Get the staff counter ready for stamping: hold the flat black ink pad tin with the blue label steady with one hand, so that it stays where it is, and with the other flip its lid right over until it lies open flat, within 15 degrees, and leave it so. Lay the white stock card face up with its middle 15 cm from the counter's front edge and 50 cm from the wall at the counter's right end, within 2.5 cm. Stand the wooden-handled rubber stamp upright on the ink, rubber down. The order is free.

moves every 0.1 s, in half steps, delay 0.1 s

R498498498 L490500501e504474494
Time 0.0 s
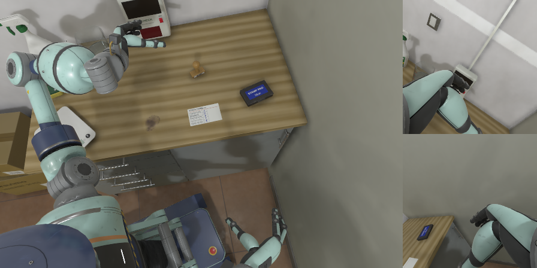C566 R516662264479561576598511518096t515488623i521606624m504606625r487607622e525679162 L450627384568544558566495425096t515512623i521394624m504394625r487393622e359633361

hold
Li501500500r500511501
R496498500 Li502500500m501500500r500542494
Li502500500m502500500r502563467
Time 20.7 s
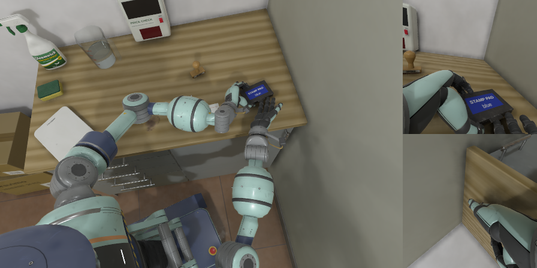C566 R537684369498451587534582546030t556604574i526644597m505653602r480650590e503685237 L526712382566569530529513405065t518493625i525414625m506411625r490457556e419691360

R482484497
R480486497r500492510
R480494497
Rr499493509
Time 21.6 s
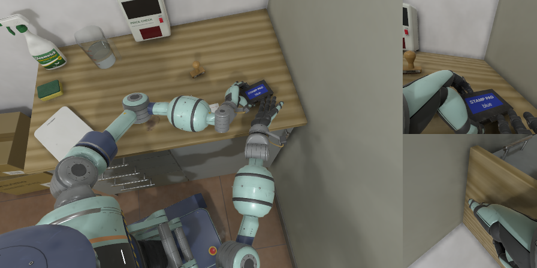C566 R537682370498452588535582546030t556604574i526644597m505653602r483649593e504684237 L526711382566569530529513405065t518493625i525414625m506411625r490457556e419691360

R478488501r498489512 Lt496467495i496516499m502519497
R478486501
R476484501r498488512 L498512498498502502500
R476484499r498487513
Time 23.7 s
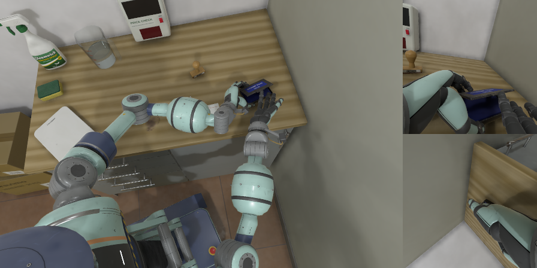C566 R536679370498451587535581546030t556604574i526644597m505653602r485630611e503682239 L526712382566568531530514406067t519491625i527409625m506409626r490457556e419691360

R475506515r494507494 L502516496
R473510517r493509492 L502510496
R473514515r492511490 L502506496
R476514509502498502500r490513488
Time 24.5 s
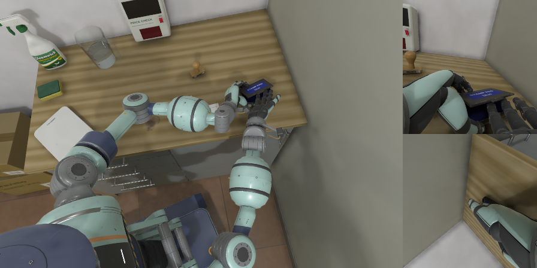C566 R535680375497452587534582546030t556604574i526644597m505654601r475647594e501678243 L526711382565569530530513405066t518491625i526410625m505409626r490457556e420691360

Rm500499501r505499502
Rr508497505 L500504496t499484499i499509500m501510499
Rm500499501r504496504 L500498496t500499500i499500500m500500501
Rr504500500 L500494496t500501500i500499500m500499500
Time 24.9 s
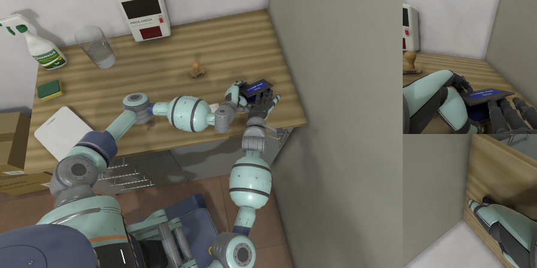C566 R535680375497451587534582547030t556604574i526644597m505653602r480645598e501678243 L526711382565570530529513405067t518491625i526410625m505409626r490457556e420691360

Rr503501498 L498492500
Rr503503496 L496488502i500500501m500500499
Rr501500499 L496482502500500498500t501500500i500499500m500499500
R481498487r499500500 L494480502498498494500t500504500i500496500m500495500
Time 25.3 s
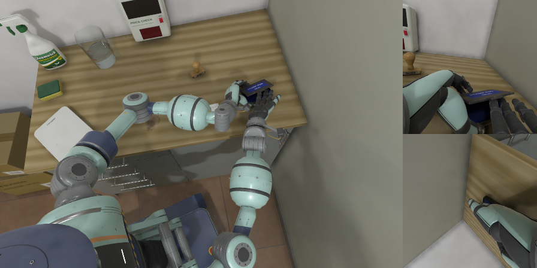C566 R535680375497451587534582547030t556604574i526644597m505653602r484642601e501678243 L526710382565570529529512405071t518493624i526408625m505407626r490457556e419691360

Rr499500500 L490478505499496488500t499511500i499494500m500491500r500502505e506496500
Rr499504495 L485482511499496486500t498509500i498496500m501492499r500501505
Rr499504495 L481488521499498486500t498504499i498500500m501498499r500501505
R485502487 L481494523499500490500t498499500i499502500m501502500r500501505
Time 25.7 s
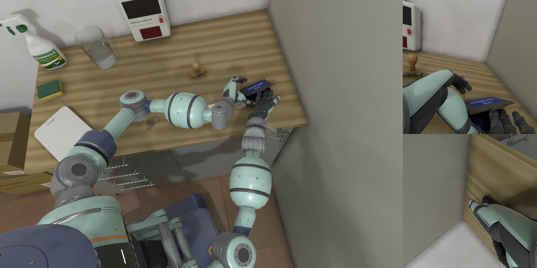C566 R535680375497451587534582547030t556604574i526644597m505653602r483641602e501679243 L524706384570565530532509406087t517503624i525403625m506398625r490459560e417689362

R487510483 L483494523500500492500m500503500r500501505
R489516481 L487496515500500494500i500501500m500503500
R487520481 L492498508m500503500
R485518483 L496498502m500503500
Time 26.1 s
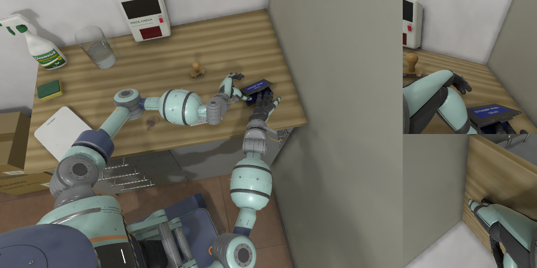C566 R536683374497451587534582547030t556604574i526644597m505653602r483642601e501679242 L522705388573561529532507405083t515502624i524405625m506402625r490460566e412689363

R485518485 Lm500503500
R483512487
hold
Rm499502498r500503495
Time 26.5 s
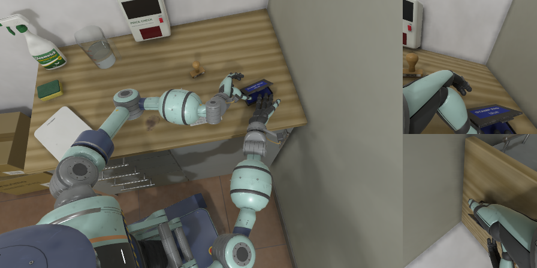C566 R536686374497451587534581547029t556604574i526644597m505651604r483641602e501680242 L522705389574561529532507405082t515501625i524405625m506405625r490460566e412689363

Rr499504494
Rm499503497r499504494
Rm498504496r499505493
Rm498504495r499505492
R485502487r499505492 L498500500
Rr499505492
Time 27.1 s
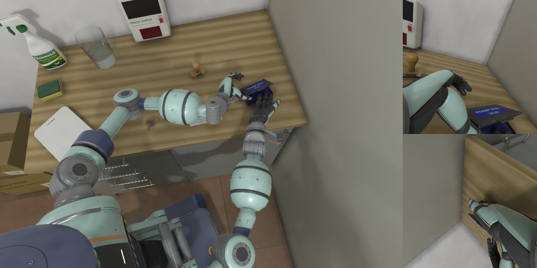C566 R536686374497451587534581547029t556604574i526644597m505652604r483642601e501680242 L522705389574561529532507405081t515501625i524405625m506405625r490460566e412689363

Rm498505495r499505491
Rr498505490
Rm498505494r498505490
Rm498503496r498505492 L498498502
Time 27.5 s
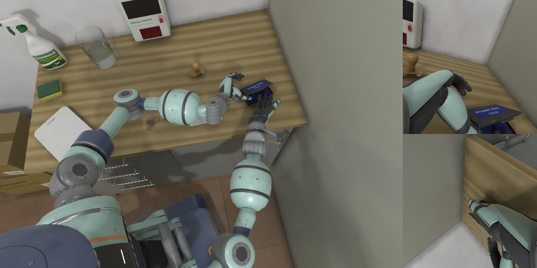C566 R536686374497450587534581548030t556604574i526644597m505654602r483641599e501679243 L522705389574561529532507405081t515501625i524405625m506405625r490460566e412689363

Rm498503496r498507492 L499484512500504500500
Rr497508490 L497470522500508500500
Rm498503495r497507492 L490462532
Rm498502496r497508491 L484464535
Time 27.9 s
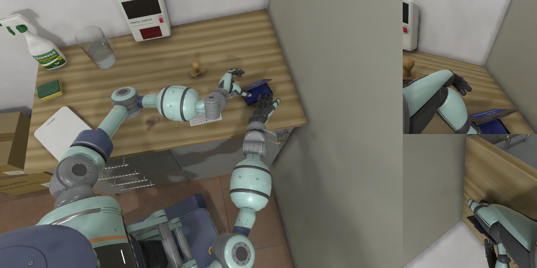C566 R535685374497450586534581548031t556604574i526644597m504654601r483642598e501679243 L522701391574561527529507404081t515501625i524405625m506405625r490460566e411687364

Rr497507492 L482470541e500480508
Rm499502497r497507492 L480478543
R487510485496500502500r497506493 L478486543
Rm499501500 L480496541
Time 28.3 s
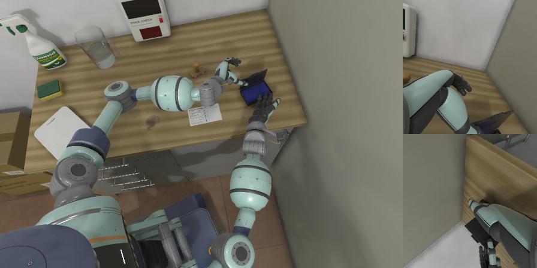C566 R535685374497450586534581548030t556604574i526644597m504654600r483643597e501679243 L518695401575561527528507404081t515501625i524405625m506405625r490460566e405681367

L482504535
Rm499502498r496506494 L484508531
L485508525
Rr496505494 L487508521
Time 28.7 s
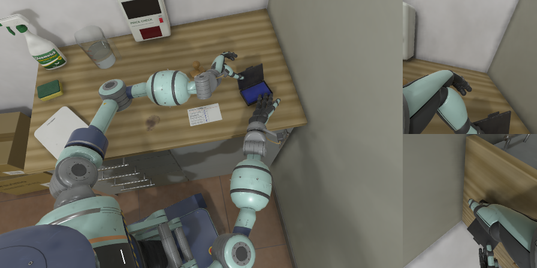C566 R536686374497450586534581548030t556604574i526644597m504654602r483644598e501679243 L515697407574561527528507404081t515501625i524405625m506405625r490460566e402680368

Rr496506492 L491506512
hold
Rr496507491 L498500500
Rm500503497
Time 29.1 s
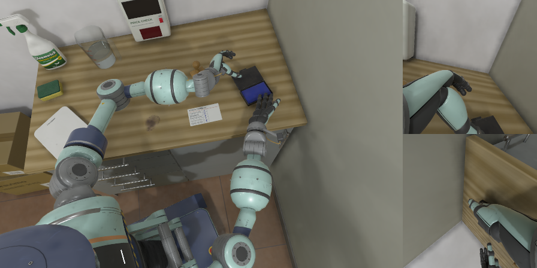C566 R536686374497450586534581548030t556604574i526644597m504653602r483644598e501679243 L514698409574561527528507404081t515501625i524405625m506405625r490460566e401680368

R485504487 L496496500500502500500t500499500i500502500m500502500
R485492487 L478484503498504504500t500495500i500506500m500505500
R483478487m500501499r496507491 L458472506496506508500t500492500m500505500
R479472477m500500499r497506491 L439466509496506510500t500496500i500506500m500505500
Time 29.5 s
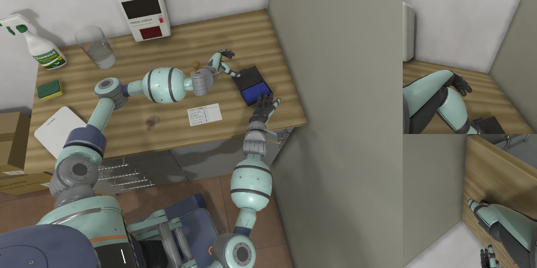C566 R536684374497450587534581548031t556604574i526644597m504656600r481647596e501679242 L511696410574563525527507404074t515498625i524409625m506408625r490460566e399679368

R478472465m501498502r499505493e517522471 L434468507496506510500t500496500i500506500m500505500
R480474455r502499502e524522463 L428470506495508512500t500496500m500505500
R481476439500500500500m500499500r503497505e535524448 L416478508493510514500
R486484421500502500500m500499500e538534430 L401488513491510516500t500495500i500504500m500503500
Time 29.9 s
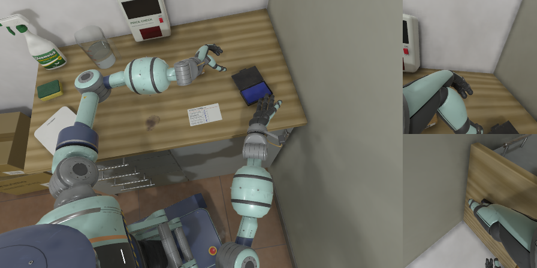C566 R535679368498451587534582547029t556604574i526644597m505651605r480650591e504686236 L498690411569570519521506402062t515492625i524415625m506415625r490460566e387669370

R486486413m500503496 L393498513491510516500t500501500i499500500m500501500
R484486417r500499502 L393504511493510516500t500500499i500499500
R486488429r500499501 L403508509495508516500t500501500
R489490443 L417506510495508512500
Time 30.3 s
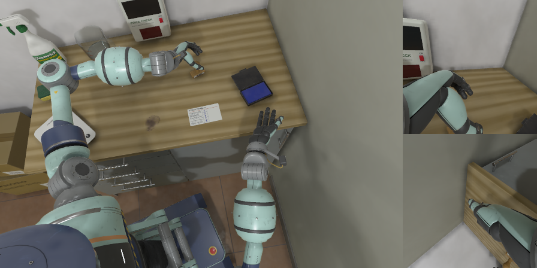C566 R534676350499452588535582546028t556604574i526644597m504650607r482647596e510696220 L476691413562578510513502401060t515491624i524416625m506416625r490460566e368651367

R492492458 L440506507496506510500
R494494470r500501498 L458504506498504506500
L478502503
Rr500501498 L490500501500500502500
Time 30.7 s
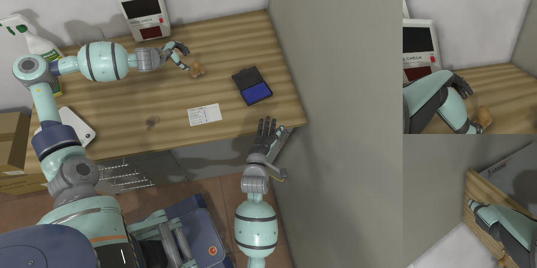C566 R534675342499451587535582546028t556604574i526644597m504650606r482644599e512699211 L465692414558581506510500400060t515491625i524416625m506416625r490460566e359639362

R494500500
L498498498500500500500
hold
L496498498
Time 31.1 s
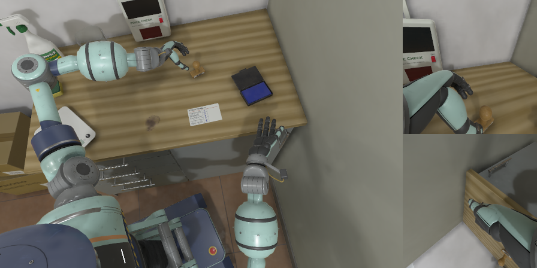C566 R534675342498451587535581546028t556604574i526644597m504650606r482642601e512700211 L465692414557582505510500400060t515491625i524416625m506416625r490460566e358638362

R494498498
R494496498
R494498498
R494498498
hold
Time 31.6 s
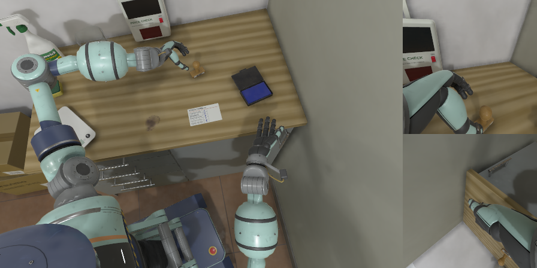C566 R533675342498451587535581546028t556604574i526644597m504650606r482642601e512700210 L465692415557582506510500400060t515491625i524416625m506416625r490460566e358638362

hold
L512516499t500497500i500504500m500503500
L528536499t500495500i500505500m500505500
L536548502i500505500
L534548504t500496500i500503500m500504500
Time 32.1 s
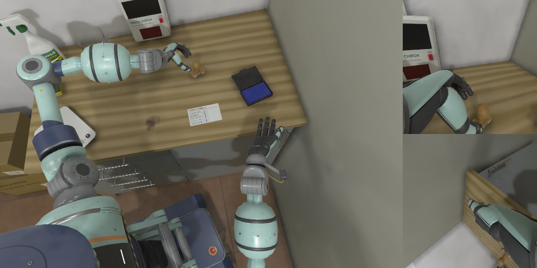C566 R533675341498451587535581546028t556604574i526644597m504650606r482642601e512700210 L468696414557582505509500400055t515489625i524419625m506419625r490460566e361642364

L526538501t500498500m500501500
L516526499t500494500i500504500m500503500r500500499
L506512498t500498500i500501500m500501500r500500501
Lt500497500i500502500m500502500r500501500
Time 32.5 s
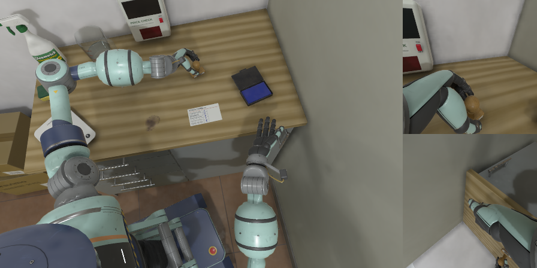C566 R533675342498451587535581546028t556604574i526644597m504650606r482642601e512700210 L474704415557582505509500400047t515484625i524423625m506422625r490460566e367651367

Lt500501500i500499500m500499500r500500501
Lt500499500i500502500m500501500
Rm500499500 Lt500496500i500505500m500505500
Rm500503496 Lt500495500
Lt500495500i500505500m500505500
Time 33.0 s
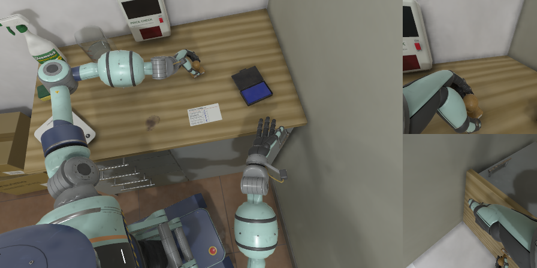C566 R533675342498451587535581546027t556604574i526644597m504648608r482642601e512700210 L475705415557582506510500400039t515481625i524427625m506426625r490460566e367652367

Lt500495500i500505500m500505500
Lt500495500i500505500m500505500
Lt500495500i500505500m500505500
Lt500495500i500505500m500505500
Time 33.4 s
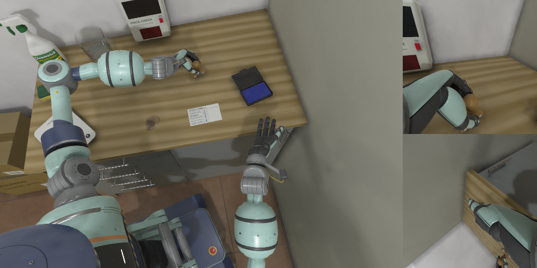C566 R533675342498451587535581546028t556604574i526644597m504650607r482642601e512700210 L475705415557582506510500400028t515475625i524432625m506432625r490460566e367652367

Lt500495500i500505500m500505500
Lt500495500i500505500m500505500
Lt500495500i500505500m501505500
Lt500495500i500505500m501505500
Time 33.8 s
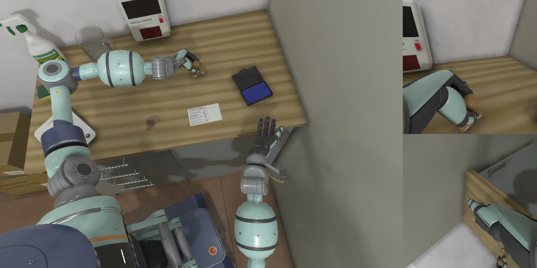C566 R533675342498451587535581546028t556604574i526644597m504650606r482642601e512700210 L475705415557582506510500400016t515469625i524439625m506438625r490460566e367652367

Lt500497499i500501499m500501499
Lt500493498i499503499m499502499r500500499
Lt501488496i499504498m499503498r500500497
Lt501487496i499506498m500505498
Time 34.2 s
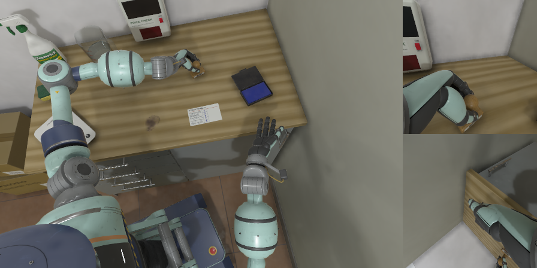C566 R533675342498451587535581546028t556604574i526644597m504650606r482642601e512700210 L475705415557582506510500400013t515468625i524440625m506440625r490460566e367652367

Lr500500497
Lm500506498r500500497
Lr500500497
Lr500500497
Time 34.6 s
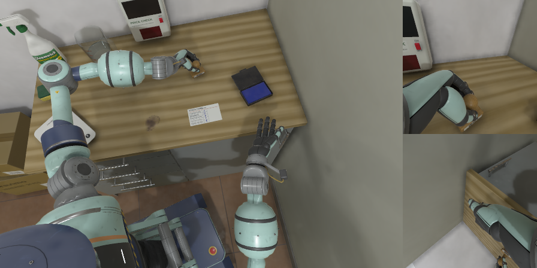C566 R533675342498451587535581546028t556604574i526644597m504650606r482642601e512700210 L475705415557582506510500400011t515467624i524441625m506440625r490460562e367652367

hold
Lr500499497
hold
hold
L494498500r500499498
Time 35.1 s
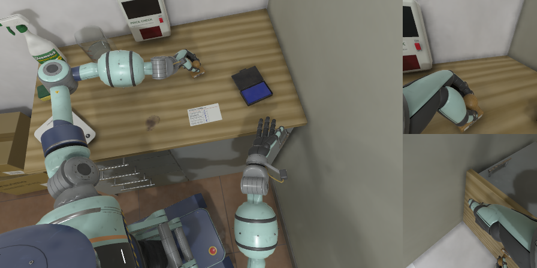C566 R533675342498451587535581546028t556604574i526644597m504650606r482642601e512700210 L475705415557582506510500400011t515467624i524441625m506440625r490459558e367652367

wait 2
L496498498
hold
L496484498
L496462498
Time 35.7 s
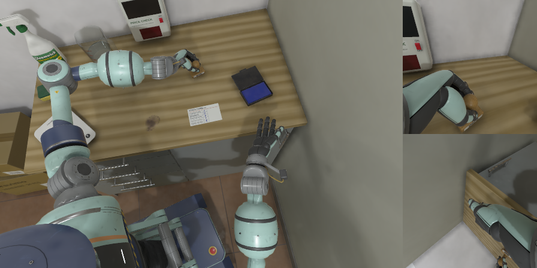C566 R533675342498451587535581546028t556604574i526644597m504650606r482642601e512700210 L475705415557582505510500400011t515467624i524441625m506440625r490458556e367651367

L512448491
L539448478500504500500
L568464465
L586484458500506500500t501492498i499503500r500499500e601588521
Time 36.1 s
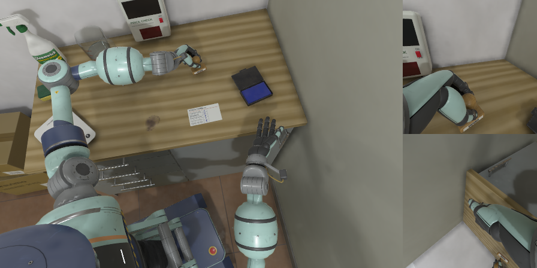C566 R533675342498451587535581546028t556604574i526644597m504650606r482642601e512700210 L478696413557582505509500400008t515465624i524442624m506441625r490458556e369653368

L596498453500506500500t501493498i499502500e615586516
L598500453500506500500t501492498e624578508
L599500451500506500500t501490497i499504499e626568500
L597500451502506498500t501493498i500503499m500503498
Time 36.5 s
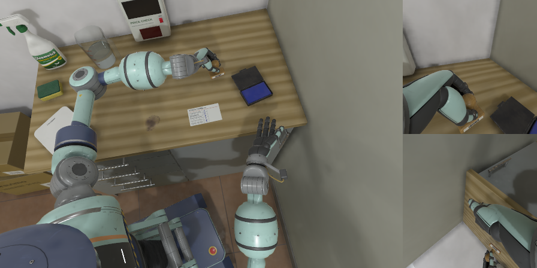C566 R533675342498451587535582546028t556604574i526644597m504650606r482642601e512700210 L498694404557582502505500400009t516466624i523442625m506442625r490457556e387667371

L597498451502506498500
L596500453500506498500
L594500455500506500500i500502499
L586500456500504500500
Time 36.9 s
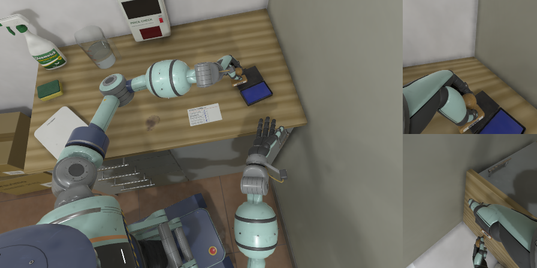C566 R533675342498451587535581546028t556604574i526644597m504650606r482643601e512700210 L522695393557582500500500400008t516465624i524443625m506442624r490457556e413677367

L566508465
L539522478500502498500
L516530491e531512486
L500530498
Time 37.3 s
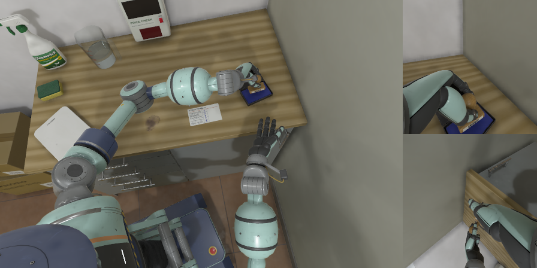C566 R533675342498451587535581546028t556604574i526644597m504650606r482643601e512700210 L534697387557582499498500400009t516466624i524442625m507441624r490457556e423679364

L496520500
hold
hold
hold
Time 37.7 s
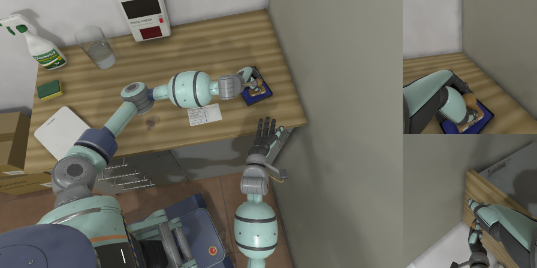C566 R533675342498451587535581546028t556604574i526644597m504650606r482643601e512700210 L535701387558582499497500400009t516466624i524442625m507441624r490457556e422680364

hold
Lt500497499i500501500m500502500
Lt499500500i500501500m500501500
Lt500501500i500499500m500499500
hold
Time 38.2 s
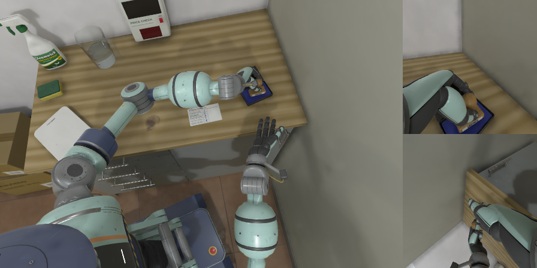C566 R533675342498451587535581546028t556604574i526644597m504650606r482643600e512700210 L535702387557582498497500400010t516467624i524442625m507441625r490457556e422680364

Lt500501500i500498500m500498500
Lt500501500i500498500m500498500
Lt500505500i500495500m500495500
Lt500508500i500491500m500491500r500502505
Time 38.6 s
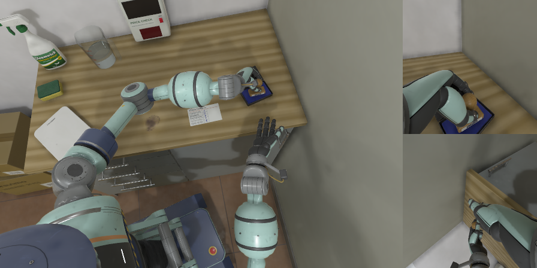C566 R533675342498451587535581546028t556604574i526644597m504650606r482643600e512700210 L535702387558582498497500400014t516468624i524440625m507439624r490457556e422680364

Lt499511500i500488501m500489501r500503506
Rm500499500 Lt499510500i500488501m500489501r500502507
Rm500503496 Lr500501505
Lt500504500r500500504
